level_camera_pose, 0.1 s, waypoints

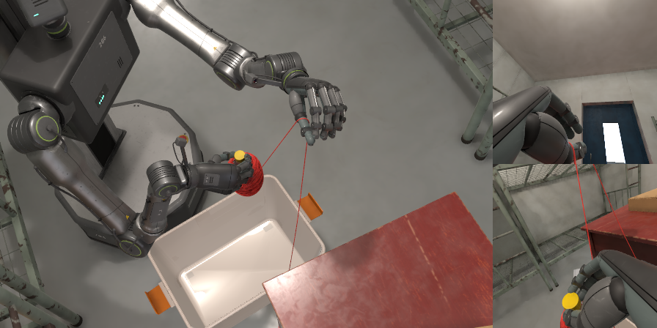R -163 1490 775, 33 63 71, 91 -1 -41, 23, tips 17 35 148, 25 77 149, 4 75 149, -15 68 143, -33 74 130. L 36 1112 624, 10 14 -98, -48 87 8, 14, tips 18 -40 148, 25 -71 149, 5 -72 149, -15 -72 145, -33 -75 130. Camera 2321, -8 89 45, 100 9 0
R459873444533563571591499459023t500500500i500500500m500500500r500500500l500500500 L509778406510514402452587508014t500500500i500500500m500500500r500500500l500500500

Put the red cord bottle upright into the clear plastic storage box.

R460884442535563569589500454008t504530489i499482493m501487494r500499500l500501500 L511773404520514403459591505014t500499500
